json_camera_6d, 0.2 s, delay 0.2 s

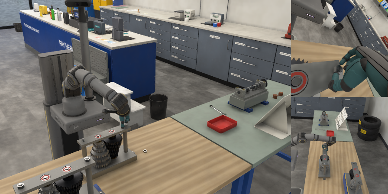R -105 148 1432, 0 91 41, 24 -40 88, 16, tips 14 19 90, 14 59 91, 6 37 63. Base. Camera 1733, 0 -91 -41
{"arm": {"position": [-0.105, 0.148, 1.432], "rotation": [-0.971, -0.100, 0.218, 0.240, -0.401, 0.884], "gripper": 0.016, "thumb": [0.014, 0.019, 0.090], "index": [0.014, 0.059, 0.091], "middle": [0.006, 0.037, 0.063]}, "base": [0.000, 0.000, 0.000]}

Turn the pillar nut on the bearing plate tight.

{"arm": {"position": [-0.104, 0.150, 1.433], "rotation": [-0.968, -0.105, 0.228, 0.251, -0.400, 0.882], "gripper": 0.008, "thumb": [0.014, 0.024, 0.090], "index": [0.014, 0.052, 0.091], "middle": [0.006, 0.037, 0.062]}, "base": [0.000, 0.000, 0.000]}
